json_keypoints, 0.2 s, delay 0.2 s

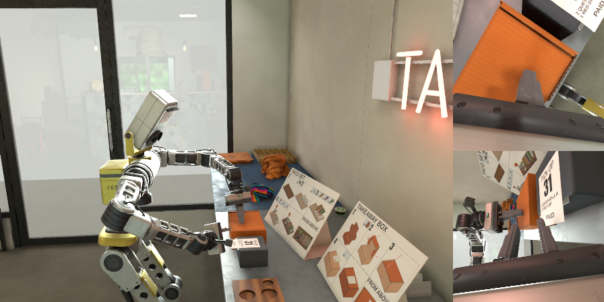R 418 -273 120, 55 79 -25, 16 -40 -90, 30. L 488 -89 98, 14 -39 -91, -94 -34 0, 0. Base. Camera 366 -1575 757, 4 97 -22, 100 -4 -2
{"right": {"points": [351.4, -368.0, 150.4, 413.9, -262.8, 142.8, 421.7, -282.7, 97.4]}, "left": {"points": [471.1, -42.4, 207.3, 478.2, -92.2, 97.9, 497.0, -85.4, 97.8]}, "base": [0.0, 0.0, 0.000]}

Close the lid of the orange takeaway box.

{"right": {"points": [336.9, -384.5, 143.3, 414.0, -289.2, 139.4, 404.5, -296.7, 90.7]}, "left": {"points": [471.5, -42.6, 206.1, 478.5, -92.3, 96.6, 497.3, -85.5, 96.5]}, "base": [-0.1, -0.1, 0.000]}
